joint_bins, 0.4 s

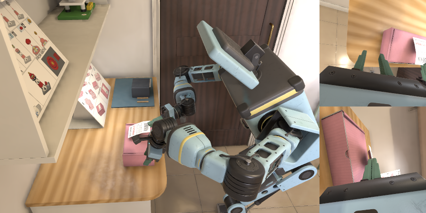R joints 102 35 -90 127 -10 -70 -5, 556 -29 130, 91 38 -17, 16 7 98, 0. L joints 142 47 -105 106 -88 64 -124, 579 192 137, 33 -22 -92, -9 -98 20, 35. Torso joints 303. Base. Camera 572 924 915, -5 -81 -58, -100 6 0

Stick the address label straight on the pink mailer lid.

124 131 130 127 125 135 135 0 129 98 125 112 125 132 143 69 127 128 128 128
